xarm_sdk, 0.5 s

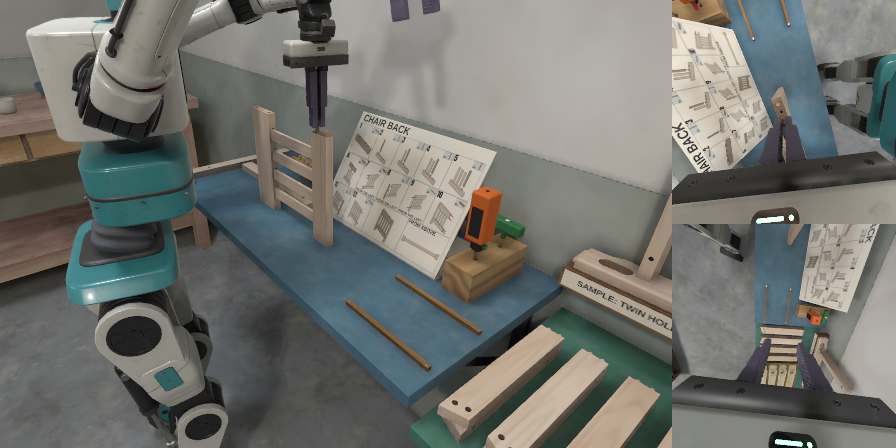R 447 -350 540, 17 -14 -98, 96 23 14, 48. L 417 -32 304, 0 0 -100, -100 -8 0, 6. Base. Camera 97 -910 563, 34 81 -49, 92 -38 1
right.set_servo_cartesian([446.5, -350.4, 540.3, 172.1, 9.9, 102.2])
right.set_gripper_position(317)
left.set_servo_cartesian([416.5, -32.2, 304.4, -179.9, 0.0, -85.5])
left.set_gripper_position(41)
base.move(0.0, 0.0, 0.0)

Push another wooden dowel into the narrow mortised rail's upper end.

right.set_servo_cartesian([446.6, -350.7, 540.1, 172.1, 9.9, 102.2])
left.set_servo_cartesian([416.6, -32.2, 293.8, -180.1, 0.1, -85.5])
left.set_gripper_position(0)
base.move(0.0, 0.1, 0.0)
